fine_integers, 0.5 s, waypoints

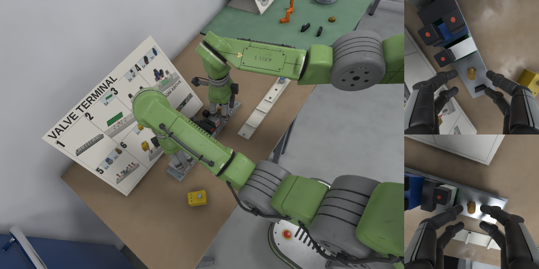R 537 6 56, 1 0 -100, 33 -94 0, 30, tips 19 -22 147, 18 23 146, -18 23 147, -18 -23 146. L 559 212 56, 0 0 -100, -89 45 0, 52, tips 19 34 147, 18 -34 146, -18 -34 147, -18 34 147. Base. Camera 228 330 699, 42 -28 -86, -77 -61 -18
53655,620,5624,-30967,-5272,-92,2980,1885,-2233,14667,1842,2347,14639,-1842,2267,14656,-1842,-2256,14636,55949,21234,5570,16527,-26713,-15,5171,1868,3393,14679,1842,-3378,14649,-1842,-3364,14670,-1842,3368,14665,0,0,0

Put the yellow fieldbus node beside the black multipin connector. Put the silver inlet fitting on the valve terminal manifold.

53516,74,8775,-31133,-4179,-72,3059,1887,-2267,14712,1842,2316,14630,-1842,2304,14665,-1842,-2223,14644,55684,21484,8807,15466,-27337,1,5175,1813,3346,14687,1842,-3466,14659,-1842,-3304,14653,-1842,3341,14679,12,15,1
